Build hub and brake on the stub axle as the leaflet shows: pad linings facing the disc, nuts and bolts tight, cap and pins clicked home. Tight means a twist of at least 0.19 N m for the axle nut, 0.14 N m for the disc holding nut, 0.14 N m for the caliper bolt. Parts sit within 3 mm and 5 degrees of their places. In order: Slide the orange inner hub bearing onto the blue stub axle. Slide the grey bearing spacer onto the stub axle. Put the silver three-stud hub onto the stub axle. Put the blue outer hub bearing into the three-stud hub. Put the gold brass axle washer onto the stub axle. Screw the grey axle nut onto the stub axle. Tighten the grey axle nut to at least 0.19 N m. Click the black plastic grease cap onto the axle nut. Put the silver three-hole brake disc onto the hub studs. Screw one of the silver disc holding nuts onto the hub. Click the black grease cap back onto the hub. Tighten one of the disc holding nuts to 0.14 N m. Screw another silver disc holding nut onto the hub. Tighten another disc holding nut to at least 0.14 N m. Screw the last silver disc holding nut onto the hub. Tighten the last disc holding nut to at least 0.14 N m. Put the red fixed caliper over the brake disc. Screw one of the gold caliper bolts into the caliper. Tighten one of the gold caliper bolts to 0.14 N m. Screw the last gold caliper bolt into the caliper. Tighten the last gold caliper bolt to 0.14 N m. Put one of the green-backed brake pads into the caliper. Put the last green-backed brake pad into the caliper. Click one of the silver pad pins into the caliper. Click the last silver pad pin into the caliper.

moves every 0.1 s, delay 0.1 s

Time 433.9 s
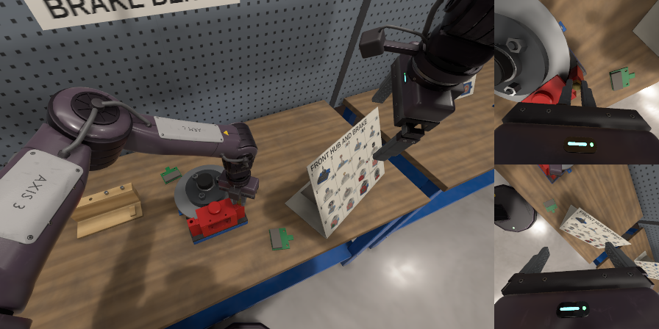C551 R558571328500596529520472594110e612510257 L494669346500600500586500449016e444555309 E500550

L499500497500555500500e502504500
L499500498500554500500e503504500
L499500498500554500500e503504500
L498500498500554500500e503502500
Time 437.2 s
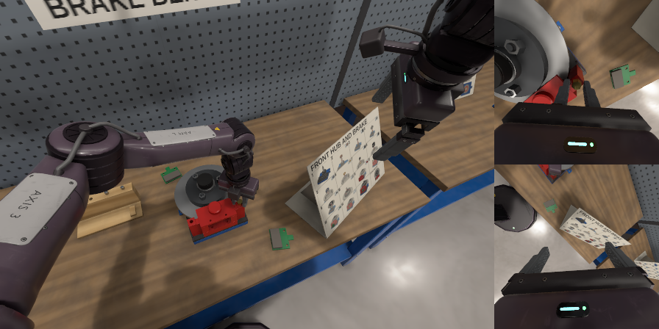C551 R558571328500596529520472594110e612510257 L494669346500600499599500485026e438571307 E500550

L499500498500443500500
L499499499500443500500
L499499499500443500500
L498500498500443500500e503504500
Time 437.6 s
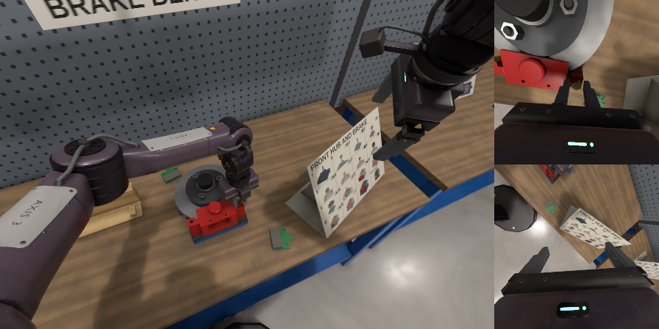C551 R558571328500596529520472594110e612510257 L494669346500600500575500566026e437577305 E500550

L499500498500443500500
L499498499500444500500e504500501
L499499498500443500500e504496502
L499499499500443500500
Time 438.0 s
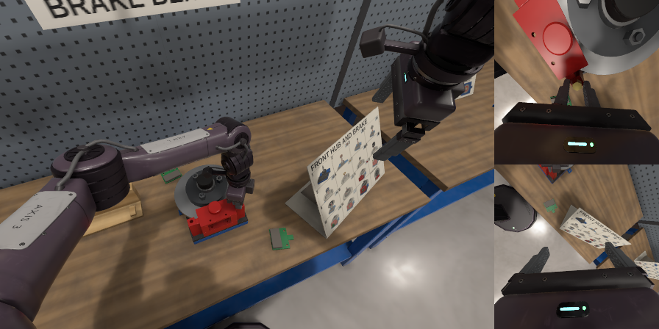C551 R558571328500596529520472594110e612510257 L494669346500600500498500600026e437576305 E500550

L499499499500443500500e503501500
L499500499500443500500e504498501
L499499499500456500474e505497502
L499499498500479500500
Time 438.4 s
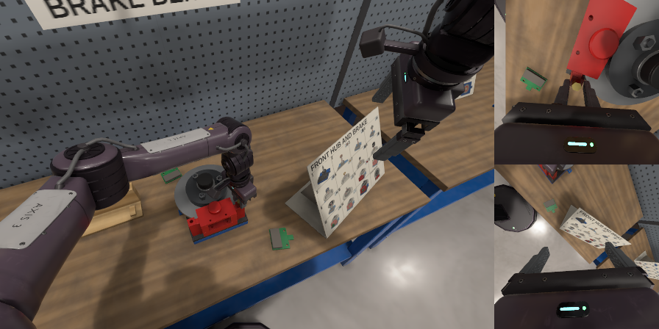C551 R558571328500596529520472594110e612510257 L494669346500600500423500564026e437577305 E500550

hold
hold
hold
hold
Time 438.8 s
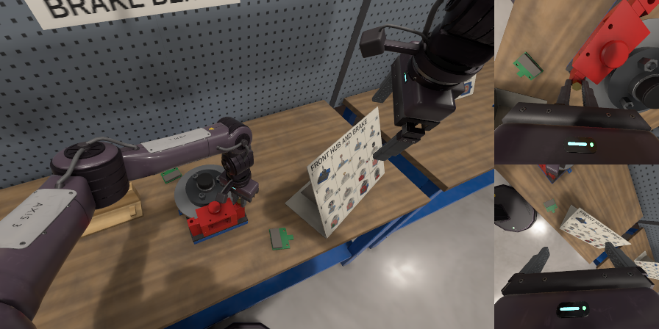C551 R558571328500596529520472594110e612510257 L494669346500600500417500556017e437576305 E500550

hold
hold
L499499498500512500500
L499499498500534500500
L499499498500549500500
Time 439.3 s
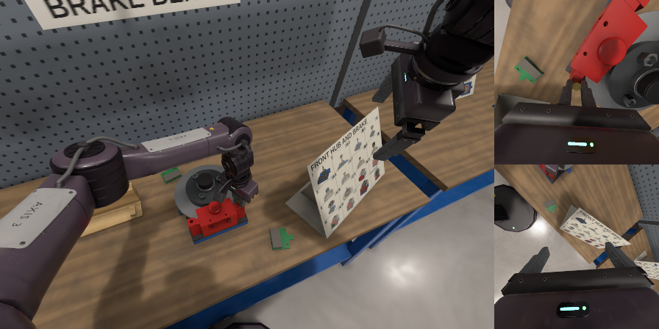C551 R558571328500596529520472594110e612510257 L494669346500600500433500574016e437575306 E500550

L499499498500552500500e506485505
L499499498500553500500
L499499498500553500500
L499499498500553500500
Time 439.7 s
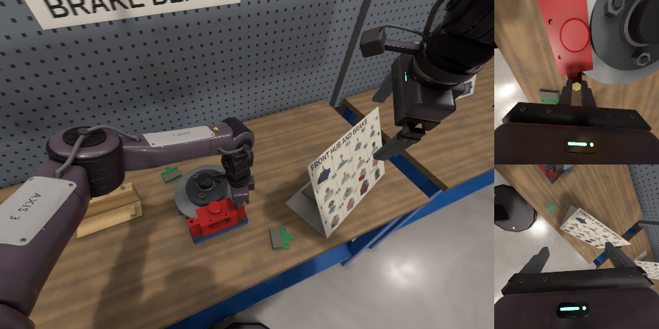C551 R558571328500596529520472594110e612510257 L494669346500600500507500600016e438569307 E500550

L499499498500553500500
L499499498500553500500
L499499498500553500500
L499500497500553500500e511485503
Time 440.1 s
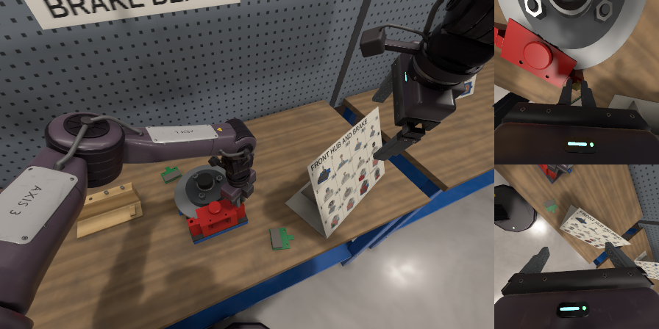C551 R558571328500596529520472594110e612510257 L494669346500600500577500563016e440563308 E500550

L499500497500553500500
L499500497500553500500
L499500497500553500500
L499500497500554500500e509492500
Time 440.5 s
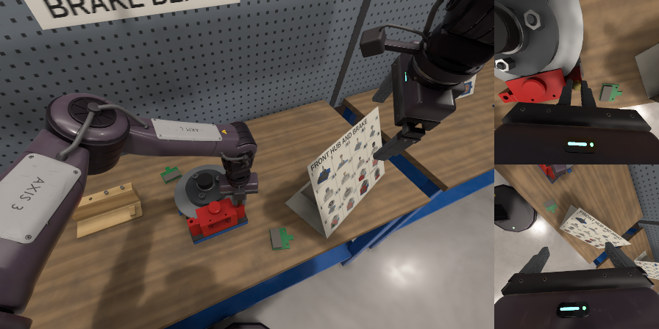C551 R558571328500596529520472594110e612510257 L494669346500600500599500487016e444556309 E500550

L499500497500554500500e505500500
L499500497500553500500e503503500
L499500497500552500500e503503500
L498500497500553500500e503503501
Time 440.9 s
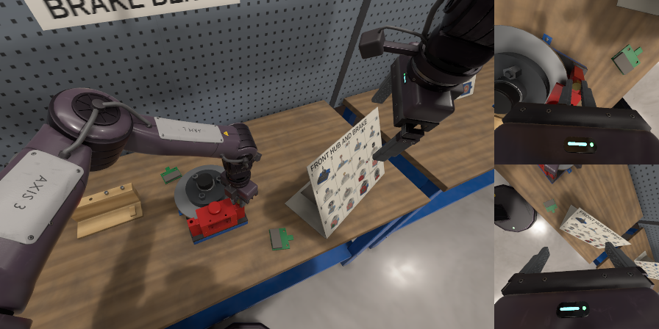C551 R558571328500596529520472594110e612510257 L494669346500600500559500419016e444556309 E500550

L498500497500553500500e503501500
L498500498500553500500e502502499
L498500498500553500500e502504500
L498500498500553500500
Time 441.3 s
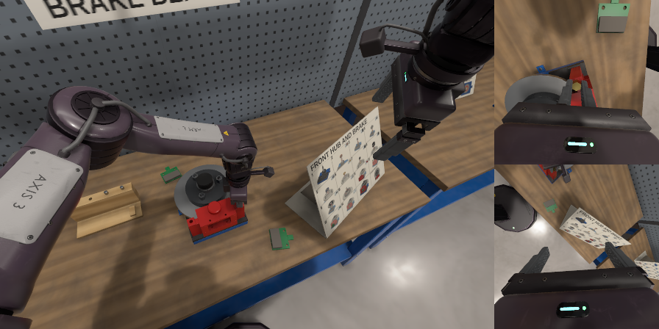C551 R558571328500596529520472594110e612509257 L494669346500600500482500402016e444555309 E500550

L498500498500553500500
L499500498500553500500
L499500498500553500500
L499500498500541500500
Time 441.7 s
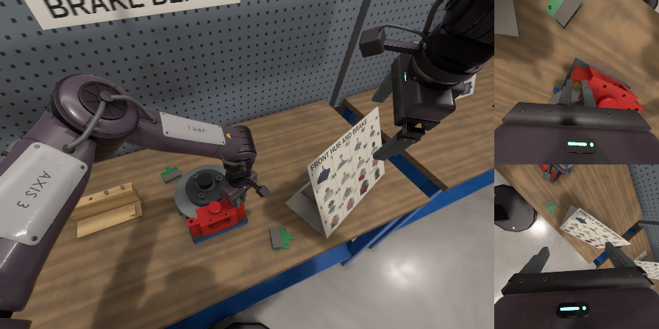C551 R558571328500596529520472594110e612509257 L494669346500600500416500446016e449550309 E500550

L499500498500519500500
hold
L499499498500500500500
hold
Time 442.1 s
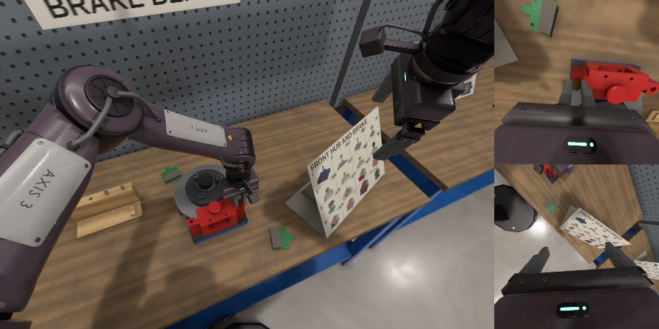C551 R558571328500596529520472594110e612509257 L494669346500600500408500461016e450548309 E500550

L499499498500500500510
hold
hold
hold
hold
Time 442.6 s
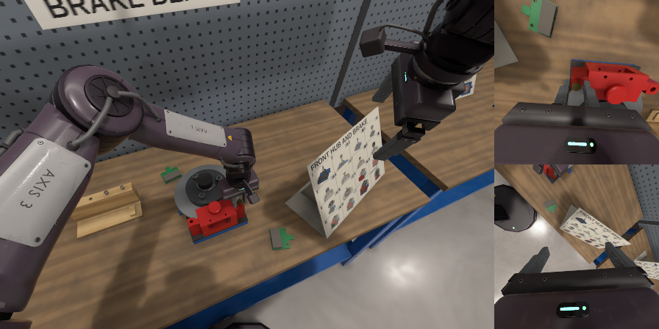C551 R558571328500596529520472594110e612510257 L494669346500600500408500462026e450548309 E500550

hold
L499500500500486500500
L499500500500463500500
L498499499500448500500
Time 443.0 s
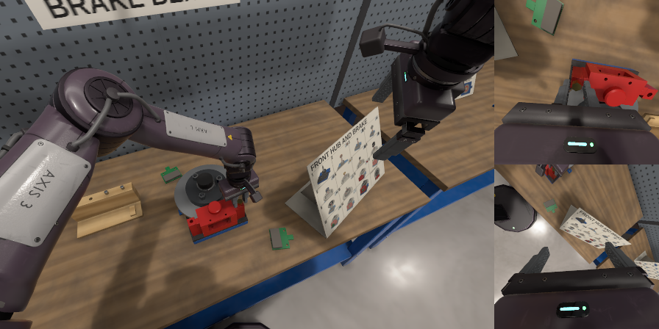C551 R558571328500596529520472594110e612510257 L494669346500600499421500439026e449550309 E500550

L498499499500444500500
L498500499500443500500
L499500498500443500500
L499499498500443500500
